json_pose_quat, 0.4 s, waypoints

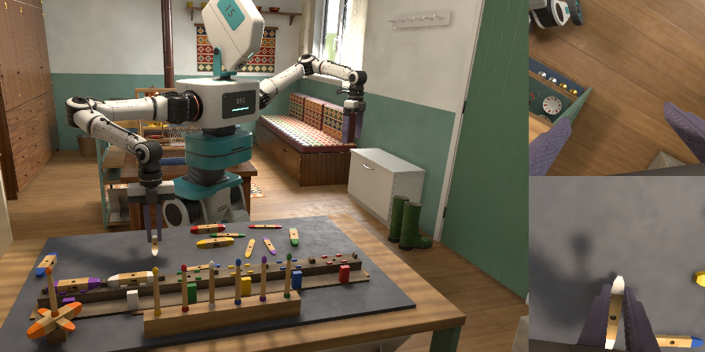R 246 -520 78, 6 -3 -100, 63 78 1, 17. L 440 419 259, 0 0 -100, 0 100 0, 128. Base. Camera 1126 -1214 630, -55 78 -31, 81 58 3
{"right": {"position": [0.246, -0.520, 0.078], "rotation": [0.032, 0.332, 0.943, -0.005], "gripper": 0.017}, "left": {"position": [0.440, 0.419, 0.259], "rotation": [0.000, 0.000, 1.000, 0.000], "gripper": 0.128}, "base": [0.000, 0.000, 0.000]}

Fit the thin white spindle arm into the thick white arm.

{"right": {"position": [0.268, -0.608, 0.069], "rotation": [0.034, 0.335, 0.942, -0.011], "gripper": 0.000}}
